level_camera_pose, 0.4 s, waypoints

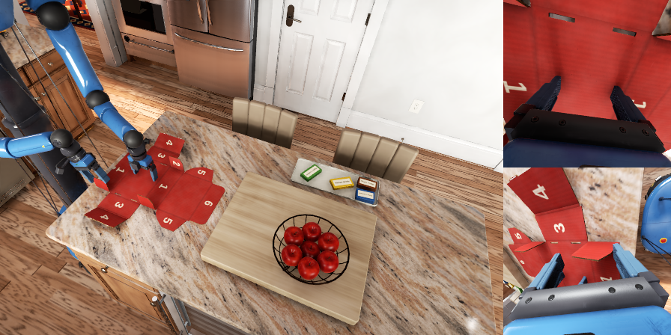R -619 1046 845, 39 91 -16, -84 42 34, 92. L -453 1108 931, 0 100 0, 93 0 -38, 93. Base. Camera 1123, 3 75 67, 100 -4 0
R345762461539591484416542534092 L387777483500600500593500462093 B500500500

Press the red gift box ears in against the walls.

R353754458539591484416542534083 L387780483500600500593500462094
